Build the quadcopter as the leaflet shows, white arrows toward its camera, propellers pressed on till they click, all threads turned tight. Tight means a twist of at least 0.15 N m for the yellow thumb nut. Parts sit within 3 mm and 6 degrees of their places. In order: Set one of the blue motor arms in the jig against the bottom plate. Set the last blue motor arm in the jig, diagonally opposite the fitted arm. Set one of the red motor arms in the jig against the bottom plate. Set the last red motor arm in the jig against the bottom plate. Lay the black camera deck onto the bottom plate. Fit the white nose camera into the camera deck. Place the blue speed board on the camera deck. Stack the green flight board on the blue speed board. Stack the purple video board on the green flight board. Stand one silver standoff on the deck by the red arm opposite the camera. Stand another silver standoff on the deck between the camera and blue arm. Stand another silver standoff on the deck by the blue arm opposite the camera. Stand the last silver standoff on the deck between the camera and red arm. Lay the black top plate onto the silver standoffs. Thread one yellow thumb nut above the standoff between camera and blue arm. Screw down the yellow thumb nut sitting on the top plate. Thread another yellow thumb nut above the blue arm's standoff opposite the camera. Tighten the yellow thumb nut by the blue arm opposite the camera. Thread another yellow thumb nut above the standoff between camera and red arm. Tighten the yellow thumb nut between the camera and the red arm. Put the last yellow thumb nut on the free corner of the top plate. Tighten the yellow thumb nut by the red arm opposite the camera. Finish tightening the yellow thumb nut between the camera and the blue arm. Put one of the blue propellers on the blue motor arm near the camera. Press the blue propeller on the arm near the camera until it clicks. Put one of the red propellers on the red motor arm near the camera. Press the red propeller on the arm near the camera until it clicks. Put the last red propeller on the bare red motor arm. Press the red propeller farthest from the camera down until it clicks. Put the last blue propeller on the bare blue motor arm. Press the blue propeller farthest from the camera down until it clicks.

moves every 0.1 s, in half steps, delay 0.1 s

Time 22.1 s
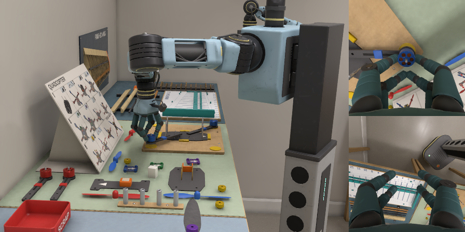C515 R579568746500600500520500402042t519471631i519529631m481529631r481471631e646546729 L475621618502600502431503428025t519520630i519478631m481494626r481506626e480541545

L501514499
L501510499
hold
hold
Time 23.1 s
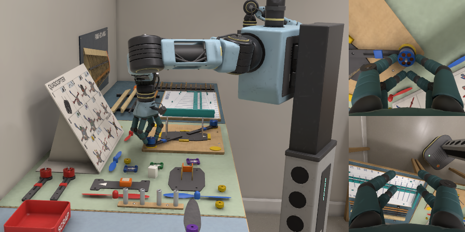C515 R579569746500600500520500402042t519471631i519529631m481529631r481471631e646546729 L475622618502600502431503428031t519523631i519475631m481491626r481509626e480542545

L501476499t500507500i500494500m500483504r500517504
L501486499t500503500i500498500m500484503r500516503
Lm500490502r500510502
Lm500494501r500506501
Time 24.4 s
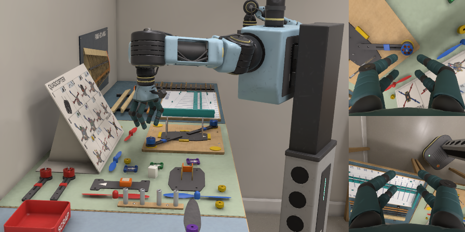C515 R579568746500600500520500402042t519471631i519529631m481529631r481471631e646546729 L475603618502600502431503428038t519528631i519473631m481474631r481527631e482535541

L501330499
L492346477500500500500
L475374444501498504500
L455422405504496507500
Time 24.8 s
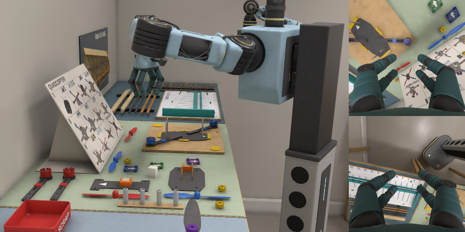C515 R579569746500600500520500402042t519471631i519529631m481529631r481471631e646546729 L474577617502600503431503428040t519528631i519472631m481472631r481528631e485530539

L440478375507494510500
L432522358508492512500
L429548352508492512500
L429556352507492513500
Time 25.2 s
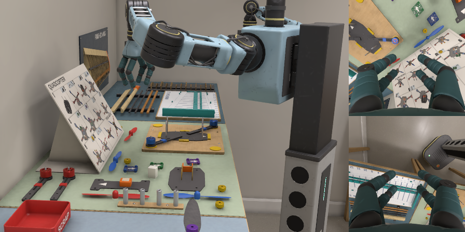C515 R579568746500600500520500402042t519471631i519529631m481529631r481471631e646546729 L463574595495600508434503425040t519528631i519472631m481472631r481528631e496539523

L428558354507492513500
L429560352507492513500e585562447
L429560352507492516500e578556460
L429560352507492516500e570550470
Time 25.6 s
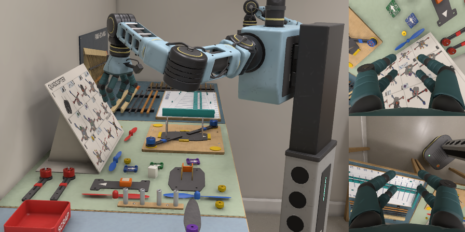C515 R579568746500600500520500402042t519471631i519529631m481529631r481471631e646546729 L452582574489599513436503423040t519528631i519472631m481472631r481528631e510550513

L429560352507492516500e557538479
L429560352505492514500e549530484
L429560352505492514500e533524491
L423562363505492514500
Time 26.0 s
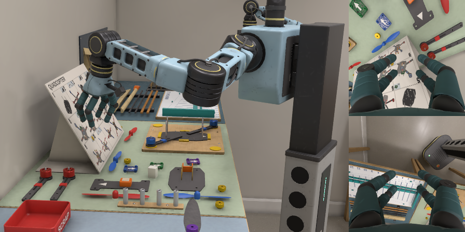C515 R579568746500600500520500402042t519471631i519529631m481529631r481471631e646546729 L439592550481597517439502420040t519528631i519472631m481472631r481528631e518555510

L410568381507492516500
L396570430504492513500
L386568495501494510500
L387560552498496507500
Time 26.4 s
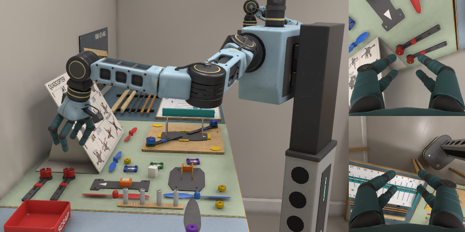C515 R579568746500600500520500402042t519471631i519529631m481529631r481471631e646546729 L424603534475595521442502418040t519528631i519472631m481472631r481528631e511552512

L394552583
L417546581
L445542558
L471534533
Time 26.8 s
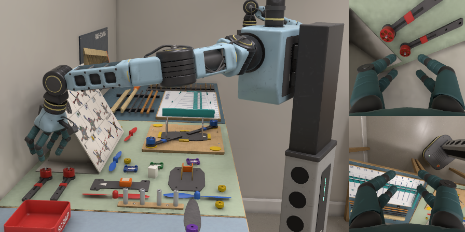C515 R578569746500600500520500402042t519471631i519529631m481529631r481471631e646546729 L407611546473594520443501418040t519528631i519472631m481472631r481528631e495544523

hold
hold
hold
hold
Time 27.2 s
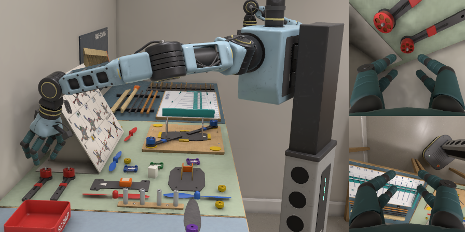C515 R579568746500600500520500402042t519471631i519529631m481529631r481471631e646546729 L405615549472594519443500418040t519528631i519472631m481472631r481528631e493544525

hold
hold
L501512499
L503524497
L503538497
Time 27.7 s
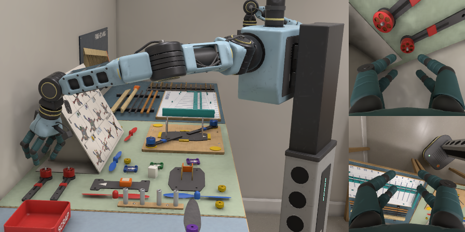C515 R579568746500600500520500402042t519471631i519529631m481529631r481471631e646546729 L405616549472594519443500418040t519528631i519472631m481472631r481528631e493544526

L503542497
Re497500500 L503538497e494514505
L503530500
hold
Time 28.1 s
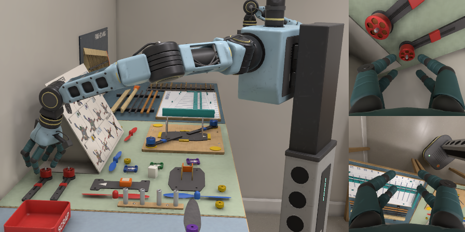C515 R579568746500600500520500402042t519471631i519529631m481529631r481471631e646546729 L405623549472594519443500418040t519528631i519472631m481472631r481528631e491546527

hold
hold
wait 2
Lt500494500i500505500m500505500r500495500
Lt500498500i500502500m500502500r500498500
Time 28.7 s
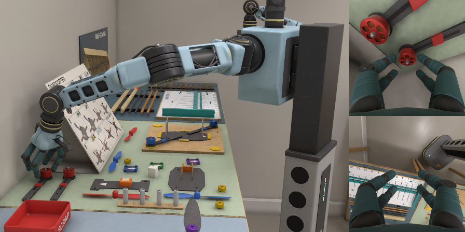C515 R579568746500600500520500402042t519471631i519529631m481529631r481471631e646546729 L405624549472594519443500418036t519526631i519474631m481474631r481526631e491546527

Lt500493498i500510498m500510498r500490498
Lt500495500i500504500m500504500r500496500
Li500504500m500504500r500496500
Lt500502501i500498501m500503501r500497501
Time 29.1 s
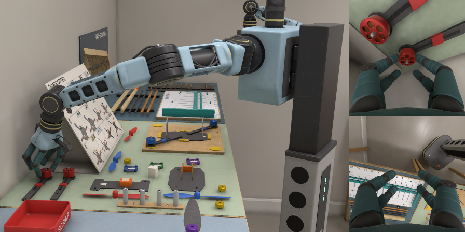C515 R579568746500600500520500402042t519471631i519529631m481529631r481471631e646546729 L405624549472594519443500418029t519522631i519477631m481480631r481521631e491546527

Lm500503501r500497501
L501500499t500498500i500502500m500501500r500499500
Lt500490498i500512497m500509497r500490497
Lt500483494i500522492m500518492r500482492
Lt500483493i500525490m500521490r500479490
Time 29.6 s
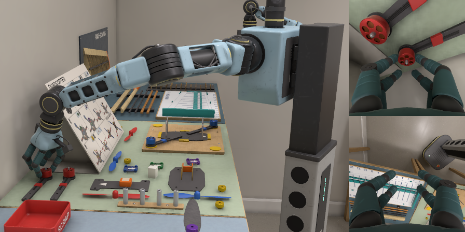C515 R579568746500600500520500402042t519471631i519529631m481529631r481471631e646546729 L405624548472594519443500418026t519521631i519478631m481487629r481512629e491546527

Lt500484494i500525490m500515493r500485493
Lt500484494i500527489m500510496
hold
Lm500509496r500491496
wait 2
L502488490
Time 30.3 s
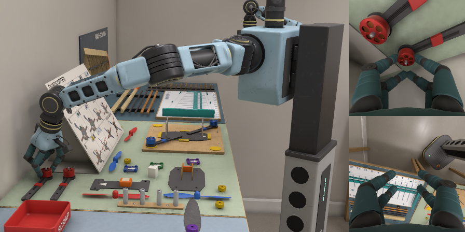C515 R579568746500600500520500402042t519471631i519529631m481529631r481471631e646546729 L405624548472594519443500418025t519520630i519478631m481495626r481506626e491546527

L504474475
L516454447501506501500
L538440423501512501500
L580430427500526500500e587510429
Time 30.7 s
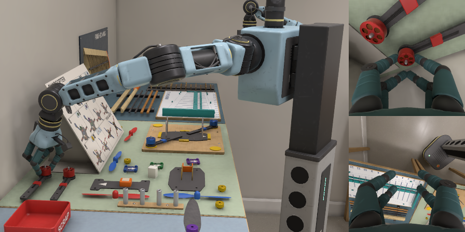C515 R578568746500600500520500402042t519471631i519529631m481529631r481471631e646546729 L406618541472594521441500419025t519520630i519478631m481495626r481506626e496546523

L620428447500538500500e611520420
L648428470500548500500e630528425
L660430481500552500500e639534438
L663430486499554499500e633532454
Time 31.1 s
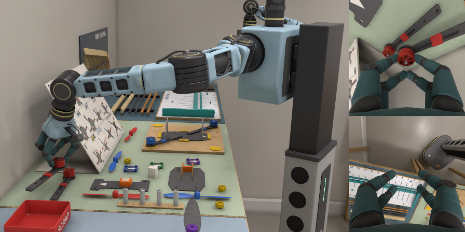C515 R579568746500600500520500402042t519471631i519529631m481529631r481471631e646546729 L424608535476594526426500432025t519520630i519478631m481494626r481506626e516550510

L666432489499556499500e630528468
L666434492499556499500e627522480
L664436496500560497500e616516489
L654440520500578497500e588512497
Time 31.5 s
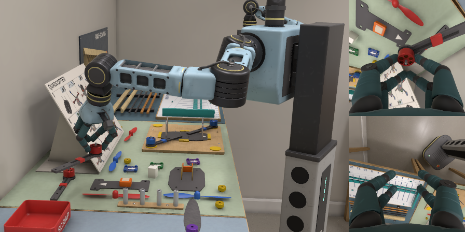C515 R579568746500600500520500402042t519471631i519529631m481529631r481471631e646546729 L451597533484594531409499458025t519520630i519478631m481494626r481506626e538555505

L636446548500598497500e550500500
L602460582500616497500e503476497
L570474604499626496500e458468496
L542486623499632496500e412468500
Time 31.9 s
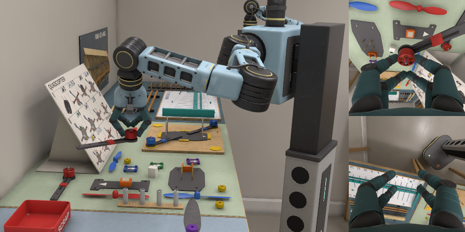C515 R579568746500600500520500402042t519471631i519529631m481529631r481471631e646546729 L473589541502594533401499511025t519520630i519478631m481494626r481506626e543553505

L523494632500632497500e382476509
L513500639500632497500
L507502642501630499500
L504504644501630499500
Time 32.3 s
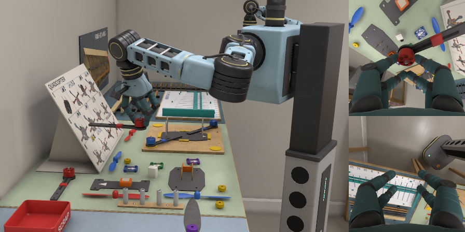C515 R579568746500600500520500402042t519471631i519529631m481529631r481471631e646546729 L477588562525595521435501576025t519520630i519478631m481494626r481506626e521548508

L504504647501630499500
L504504647501632499500
L504504647501630499500
L506504646503630500500e368464646
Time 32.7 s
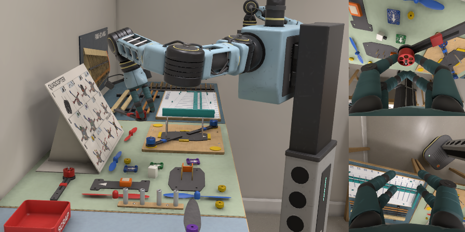C515 R579568746500600500520500402042t519471631i519529631m481529631r481471631e646546729 L477589585533594497503502600025t519520630i519478631m481494626r481506626e494543524

L508504646503630500500
L507504645501630501500
L508504643501630501500
L510506645503630500500e451476670
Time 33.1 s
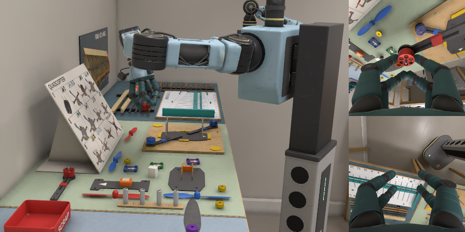C515 R579568746500600500520500402042t519471631i519529631m481529631r481471631e646546729 L477589609523594475570502571025t519520630i519478631m481494626r481506626e478538551

L510506645504630499500e474460668
L510506642503630500500e492456658
L509506640503630500500
L507504639504632502500
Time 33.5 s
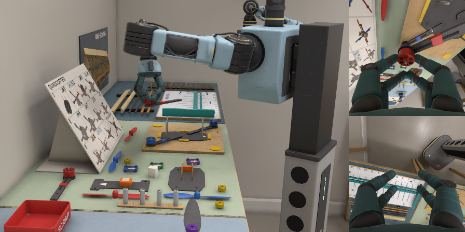C515 R579569746500600500520500402042t519471631i519529631m481529631r481471631e646546728 L478590632501594467600501506025t519520630i519478631m481494626r481506626e475532577

L507504639503632500500
L507506639504632499500
L507510636503630500500t500485496
L507520630503626500500
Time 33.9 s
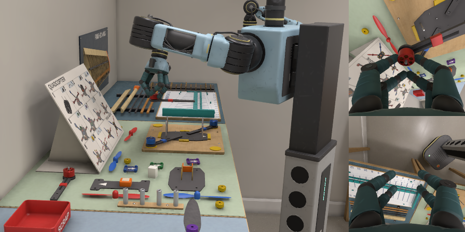C515 R579569746500600500520500402042t519471631i519529631m481529631r481471631e646546728 L478591656479595475577500436025t519520630i519478631m481494626r481506626e478532596

L508534622503618500500
L504560598503596500500
L505584569503570500500t500483494
L503602538503540500500
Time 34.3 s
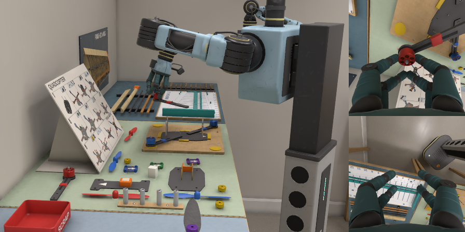C515 R579569746500600500520500402042t519471631i519529631m481529631r481471631e646546728 L478598675469595492525500403025t519521631i519479631m481494626r481506626e482536605

L505608517
L504596504t500484494i500525489m500508496r500492496
L506574500
L504544499
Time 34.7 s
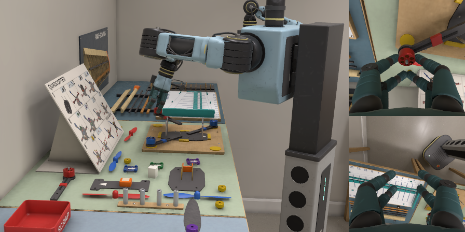C515 R579569746500600500520500402042t519471631i519529631m481529631r481471631e646546728 L478614679468595496514501401025t519520631i519479631m481494626r481506626e483544608

L503520497501502499500
hold
hold
hold
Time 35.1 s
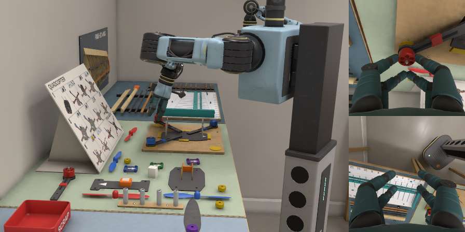C515 R579569746500600500520500402042t519471631i519529631m481529631r481471631e646546728 L479618679468595497513501401025t519520631i519479631m481494626r481506626e483545608

hold
hold
L500500497497498497500
L499502496495496494500
L499504499
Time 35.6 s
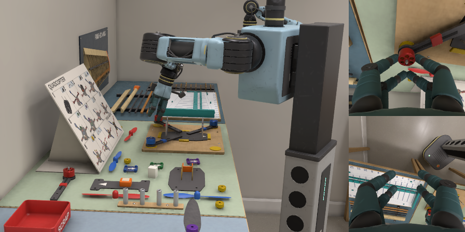C515 R579569746500600500520500402042t519471631i519529631m481529631r481471631e646546728 L479619679470595496514500401025t519520631i519479631m481494626r481506626e483545608

L500504497
L500508497
L502512496
L500514497
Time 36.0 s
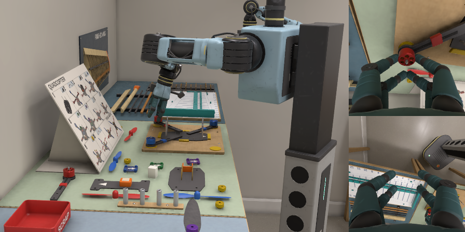C515 R579569746500600500520500402042t519471631i519529631m481529631r481471631e646546728 L478620679471596494515498401025t519520631i519479631m481494626r481506626e484546609

L501510499
L501506499
hold
Lt500483494m500509496r500491496
hold
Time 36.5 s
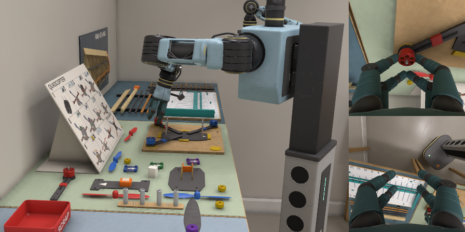C515 R579569746500600500520500402042t519471631i519529631m481529631r481471631e646546728 L479621679471596494515498401027t518521632i519478631m481494627r481507627e484547609

hold
Lt500491498i500513496m500505498r500495498
L500498497t500501500i500501500m500500499r500500499
L500496497t500502500i500498500m500498500r500502500
L500492497t500504500i500496500m500496500r500504500
L500482497t500508500i500491500m500486502r500513502
L500472497t500508499i500491500m500484503r500516503
L502476496t500503499i500497500m500484503r500515503
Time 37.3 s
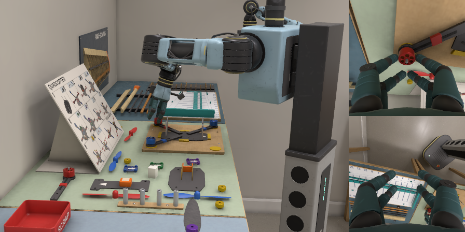C515 R579569746500600500520500402042t519471631i519529631m481529631r481471631e646546728 L478619679471596494515498401041t518528631i519471631m481484628r481516628e484546609

Li500501500m500489503r500511503
L500494497t500498500
Lm500496501r500504501
hold
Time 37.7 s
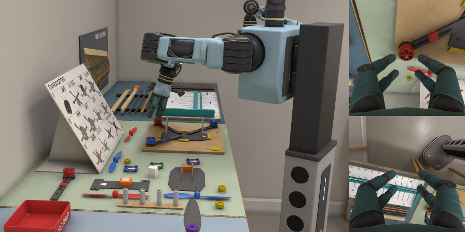C515 R579569746500600500520500402042t519471631i519529631m481529631r481471631e646546728 L479617679471596494515498401040t518528631i519471631m481474631r481526631e483545609

hold
Lr500501500
hold
L500498494
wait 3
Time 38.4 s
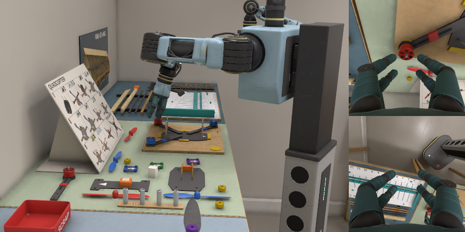C515 R579569746500600500520500402042t519471631i519529631m481529631r481471631e646546728 L478617679471596494514498401039t518528631i519472631m481472631r481528631e483545608

hold
L500480497
L500460497
L500444497
L503444497
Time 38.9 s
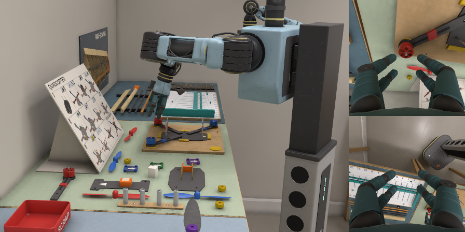C515 R579569746500600500520500402042t519471631i519529631m481529631r481471631e646546728 L478614679471596494515498401039t518528631i519472631m481472631r481528631e483542608

L503458497
hold
hold
hold
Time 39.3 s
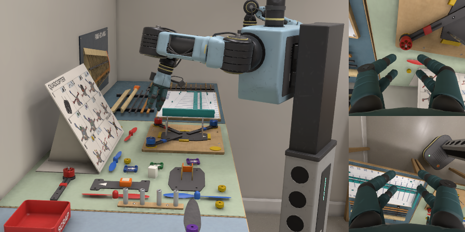C515 R579569746500600500520500402042t519471631i519529631m481529631r481471631e646546728 L479607679471596494514499401039t518528631i519472631m481472631r481528631e483540607

hold
B500501500
B502510501
B504524503
